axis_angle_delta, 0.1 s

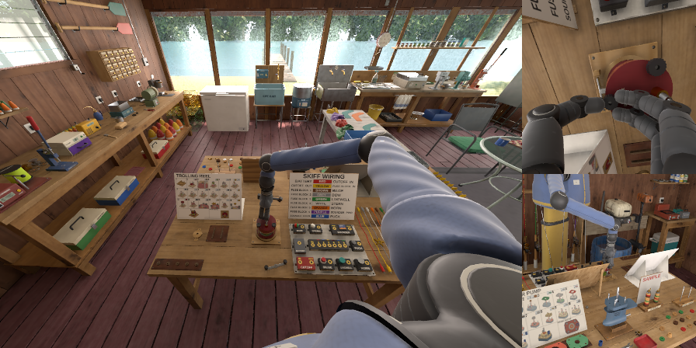R 723 -304 100, 0 0 -100, -80 59 0, 12, tips 0 -18 158, 15 18 160, -15 16 160. Base. Camera 136 -40 933, 72 -28 -63, -37 -93 0

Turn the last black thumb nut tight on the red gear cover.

position: 0.1 0.1 -0.2; rotation: -0.02 -0.07 -1.00 3.0; gripper: 0.0; thumb: 0.0 1.6 -1.0; index: 0.0 -1.5 -0.7; middle: 0.0 -1.3 -0.7
base: 0.0 0.0 0.0
